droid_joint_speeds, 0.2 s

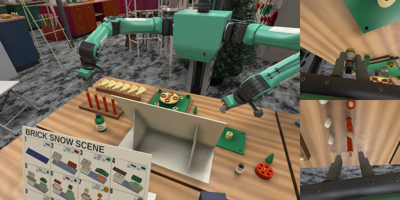R joints 98 35 -103 64 -95 88 -79, 763 -357 159, 8 -24 -97, 95 31 0, 36. L joints 103 59 -118 100 125 -75 -98, 514 301 96, -31 -39 -86, 79 -62 -1, 22. Torso joints 526. Base. Camera 1243 337 606, -69 -44 -57, -52 85 -3

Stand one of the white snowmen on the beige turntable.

[0.00, 0.00, 0.00, 0.01, 0.00, -0.01, 0.00, 0.67, -0.08, -0.76, 0.16, -0.20, 0.06, -0.24, -0.43, 1.00, 0.005, 0.000, 0.000, 0.00]
